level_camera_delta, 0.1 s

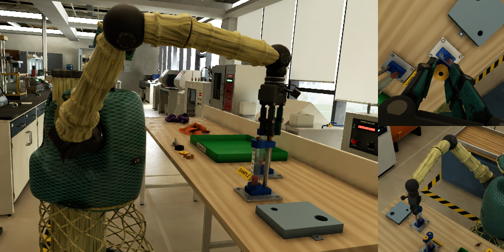R 278 166 1012, 1 100 1, -75 1 -66, 27. Base. Camera 1216, 1 16 99, 100 -5 0

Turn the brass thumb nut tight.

R500500502499553500473 B500500500
